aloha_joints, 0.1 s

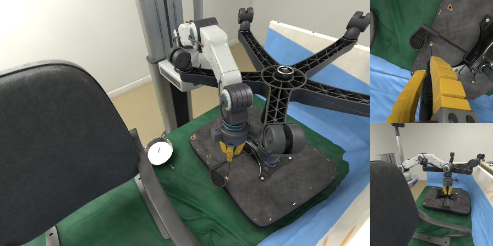R joints 20 61 51 64 121, 613 -204 991, 7 -3 -100, -62 78 -6, 16. Torso joints 574. Camera 837 -494 1549, -59 33 -74, 56 82 -9
[0.354, 1.072, 0.882, 1.114, 2.111, 0.16, 0.574]

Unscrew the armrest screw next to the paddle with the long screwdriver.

[0.354, 1.084, 0.875, 1.112, 1.993, 0.04, 0.574]
